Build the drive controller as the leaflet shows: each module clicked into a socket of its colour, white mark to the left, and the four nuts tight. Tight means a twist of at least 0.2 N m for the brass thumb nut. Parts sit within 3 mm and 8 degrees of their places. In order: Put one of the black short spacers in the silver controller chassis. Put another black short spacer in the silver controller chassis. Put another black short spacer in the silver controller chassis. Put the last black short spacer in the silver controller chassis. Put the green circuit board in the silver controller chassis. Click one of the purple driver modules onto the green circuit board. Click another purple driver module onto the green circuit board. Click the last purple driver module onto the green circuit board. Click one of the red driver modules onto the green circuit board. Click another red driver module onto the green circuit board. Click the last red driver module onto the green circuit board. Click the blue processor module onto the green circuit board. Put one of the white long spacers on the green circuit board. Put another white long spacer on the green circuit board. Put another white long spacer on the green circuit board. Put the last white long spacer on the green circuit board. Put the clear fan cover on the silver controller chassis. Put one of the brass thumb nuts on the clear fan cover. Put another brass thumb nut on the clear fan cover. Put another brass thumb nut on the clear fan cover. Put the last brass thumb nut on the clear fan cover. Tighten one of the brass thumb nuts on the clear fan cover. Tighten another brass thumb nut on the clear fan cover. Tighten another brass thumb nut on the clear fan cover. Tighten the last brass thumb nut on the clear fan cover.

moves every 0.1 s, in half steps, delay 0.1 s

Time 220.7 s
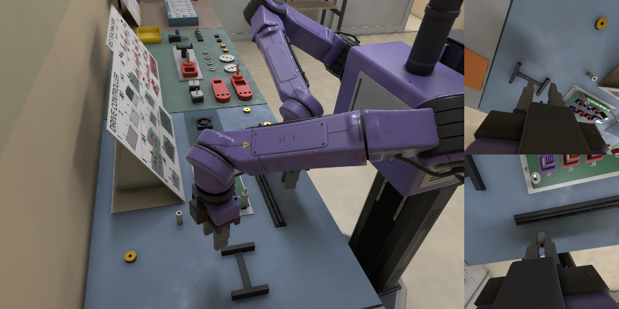C540 R540658407500600499479501598015e526575483 L497649354500600501447499585031e576570340

R403472610e506512625
R405472610e513516621
R405472608e517520614
R405472608e523520606
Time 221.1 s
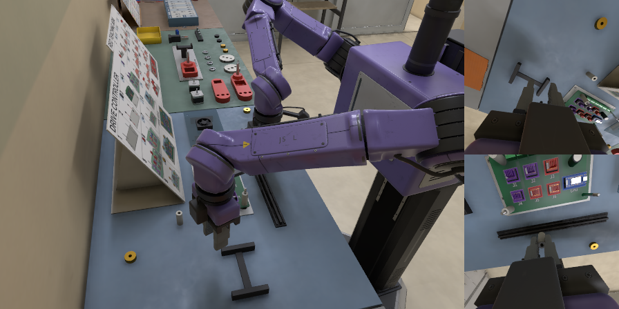C540 R525654424500600499479501598015e526577503 L497649354500600501447499585031e576570340

R406474605e525524597
R413480599e525524582
R423488585e521524565
R444502563e513522544
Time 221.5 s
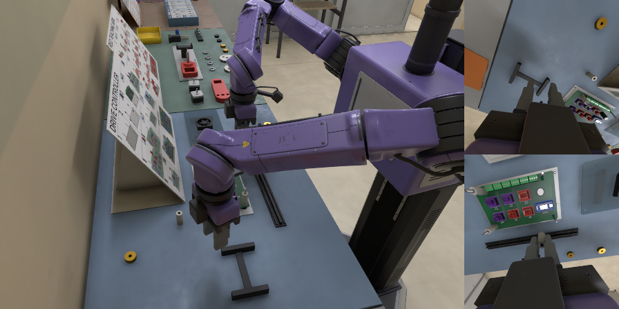C540 R510650440500600499479501598015e529581519 L497648354500600501447499585031e576570340

R466512539
R483514520
hold
hold
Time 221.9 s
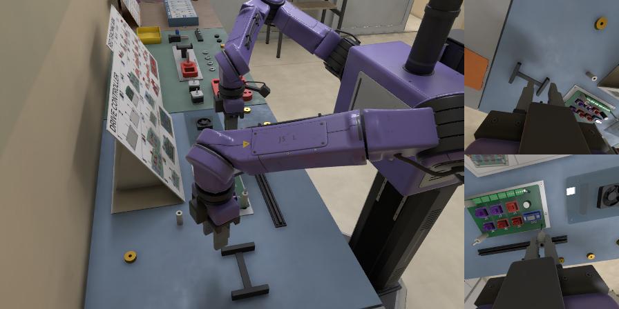C540 R505651446500600500479500598015e531584525 L497648354500600501447500585031e576570340

R500500500
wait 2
R502502499
R502504499
R502510499
R500518500
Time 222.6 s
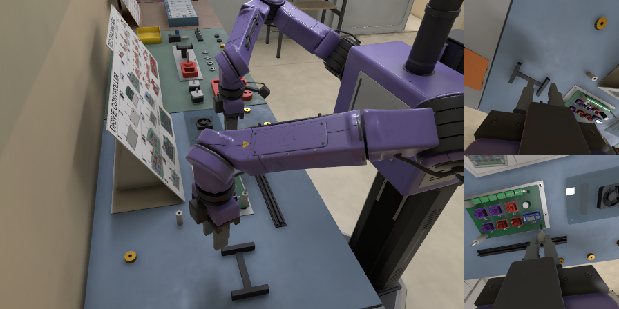C540 R505652446500600500479500598015e531584525 L497649354500600501447500585031e576570341

R500530500
R500544500
R500560500
R500570500e486530496
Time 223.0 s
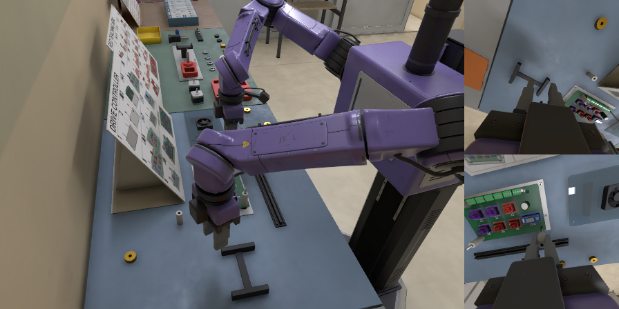C540 R505657446500600500479500598015e530585525 L497648354500600501447500585031e576570341

R500564500
R500550500
R500528500
hold
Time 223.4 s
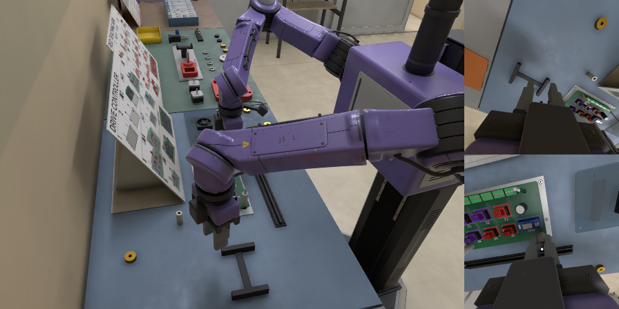C540 R505666446500600500479500598015e528589524 L497649354500600500447500585031e576570341

hold
hold
R500500500500500500513
hold
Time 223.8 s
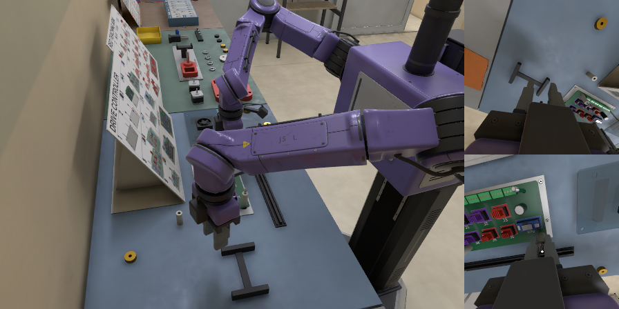C540 R505667446500600500479500598017e528590524 L497648354500600501447500585031e576570341

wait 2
R500498500
R498486501
R493472498500496500538
R479450494500486500500
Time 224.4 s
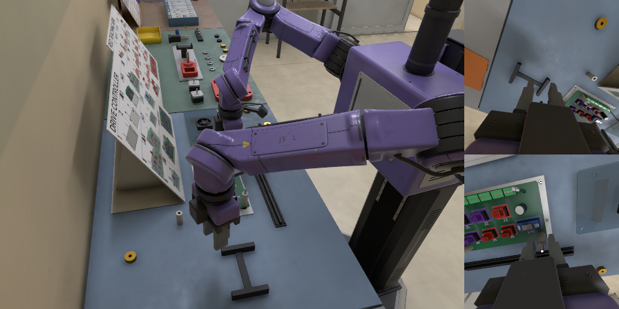C540 R504666446500600500479500598028e528590524 L497649354500600501447500585031e576570341

R461432487500474500500
R447426482500464500500e494486479
R438430481500460500500
R442444482500460500500
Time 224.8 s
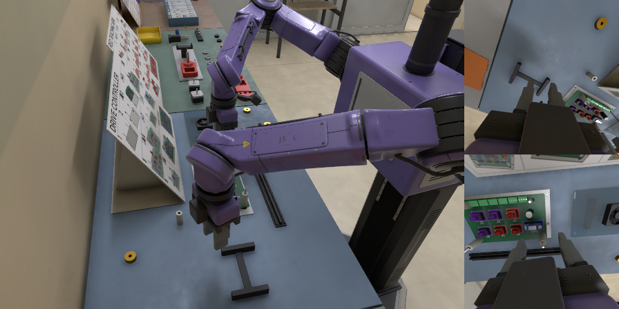C540 R498656444500600500466500594066e528587522 L497648354500600500447500585031e576570341

R447454484500466500500
R461468489500474500500
R474478491500482500500
R486488496
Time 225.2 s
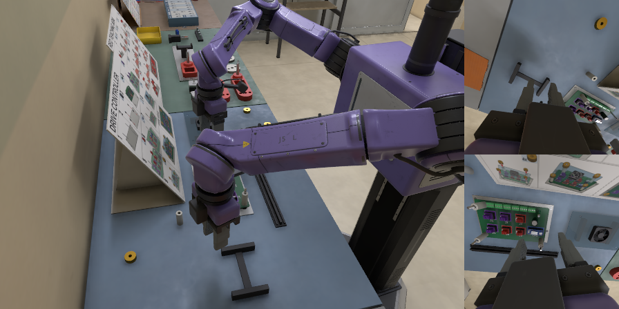C540 R491649442500600500449500586066e526586518 L497649354500600500447500585031e576570341

hold
hold
hold
hold
B500500496
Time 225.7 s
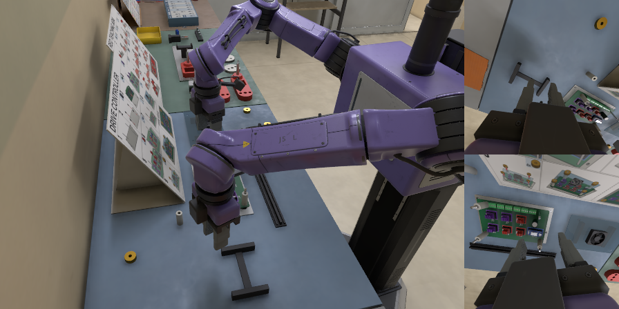C540 R489648442500600500446500584066e526585516 L497648354500600501447500585031e576570341

B500500484
R500500500 B500500465
R499500504 L499500504 B500500447
L498498507 B500500435
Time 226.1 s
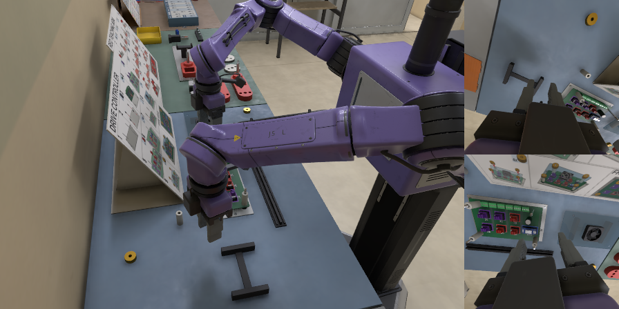C540 R490648449500600500452500587066e529585520 L492649362500600501452499588031e572570342

B500500429
R501500502 B500500429
L500500500 B500500435
B500500446
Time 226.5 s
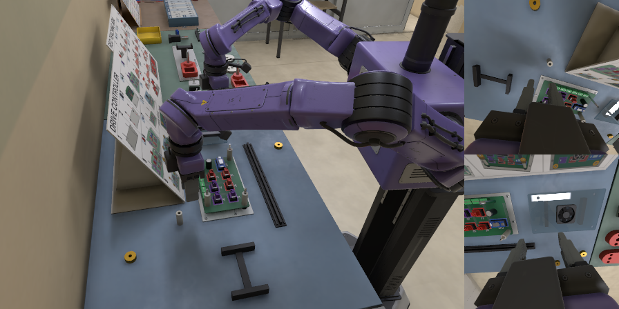C540 R495648475500600500469500595066e547585537 L480648389500600500470500595031e556570354

B500500462
L501500498 B500500481
R501500496 L501500496
R500500494 L502500493
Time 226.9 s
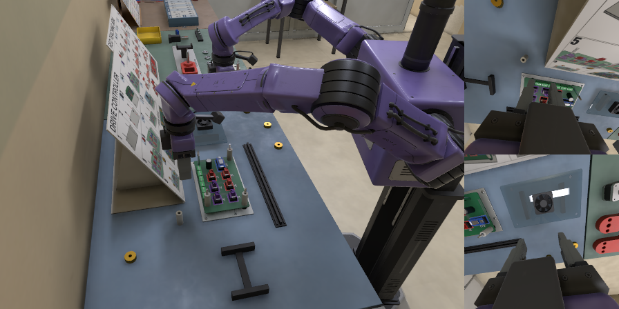C540 R499648488500600500478500598066e559585545 L476648403500600500479500598031e546570363

hold
hold
hold
hold
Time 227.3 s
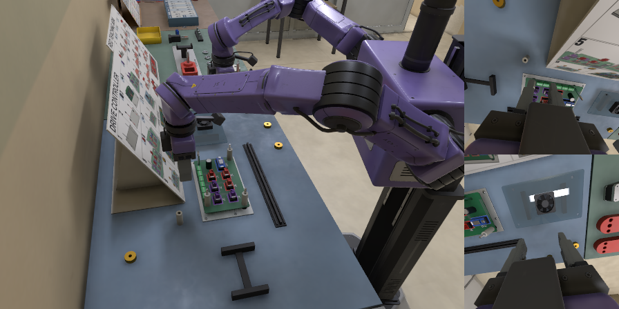C540 R499648487500600500478500598066e559585545 L477649402500600501478500598031e547570362

hold
R490510501 L499510490
R476522503 L495522476
R450544507 L489544455
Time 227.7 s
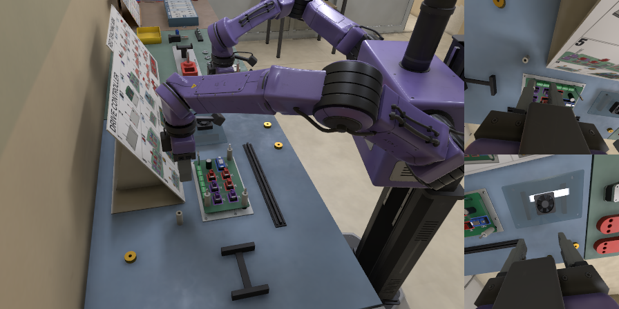C540 R498649487500600500478500598066e558585545 L477649401500600501478499598031e547570362

R431564506 L483562436
R423574508 L482572432
R431576506501502502500e459548468 L484574438
R450562507e470540478 L489560457
